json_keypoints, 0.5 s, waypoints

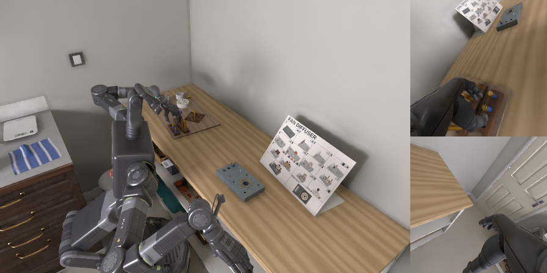R 299 -603 183, 0 0 -100, 70 -72 0, 96, tips 15 -12 123, 21 106 124, 4 106 125, -13 107 122, -28 104 102. L 295 422 79, 0 0 -100, -91 41 0, 36, tips 15 -21 124, 24 -72 126, 7 -72 125, -10 -40 66, -21 -39 60. Base. Camera 90 -1040 1033, 22 78 -59, 96 -28 -1
{"right": {"points": [298.2, -602.8, 303.2, 258.1, -561.4, 183.0, 339.2, -644.3, 183.3], "thumb": [15.0, -12.0, 123.1], "index": [21.1, 105.7, 124.2], "middle": [4.0, 106.3, 125.3], "ring": [-12.5, 106.7, 121.6], "little": [-28.1, 104.4, 102.2]}, "left": {"points": [295.6, 422.6, 199.0, 269.8, 433.6, 79.0, 321.2, 410.8, 79.0], "thumb": [14.8, -20.8, 124.1], "index": [24.0, -71.8, 125.8], "middle": [6.7, -72.2, 125.4], "ring": [-9.7, -40.3, 66.4], "little": [-21.1, -38.7, 59.7]}, "base": [0.0, 0.0, 0.000]}

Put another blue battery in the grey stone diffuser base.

{"right": {"points": [298.1, -602.6, 303.2, 257.9, -561.3, 183.1, 338.9, -644.3, 183.4], "thumb": [14.9, -12.0, 123.1]}, "left": {"points": [294.1, 423.1, 175.9, 276.6, 430.5, 55.9, 311.6, 414.9, 56.0], "thumb": [14.9, -28.7, 124.3], "index": [24.0, -58.6, 125.8], "middle": [6.6, -62.1, 125.4], "ring": [-9.8, -40.2, 65.5], "little": [-20.8, -38.7, 59.7]}, "base": [0.0, 0.2, 0.000]}
